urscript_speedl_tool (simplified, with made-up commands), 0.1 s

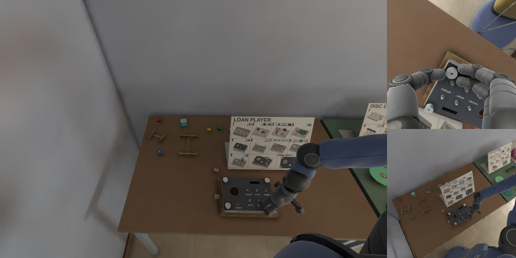R 361 864 312, 0 100 0, -91 0 -41, 22, tips 0 -23 159, 15 22 160, -15 22 160. Base. Camera 923, 0 74 68, 100 1 0

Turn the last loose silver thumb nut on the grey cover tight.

speedl(in_tool([-0.007, -0.004, -0.005, 0.02, 0.04, -1.80]), a=5)
rq_move(217)
set_thumb([0.000, 0.000, 0.000])
set_index([0.000, 0.000, 0.000])
set_middle([0.000, 0.000, 0.000])
set_base([0.000, 0.000, 0.00])
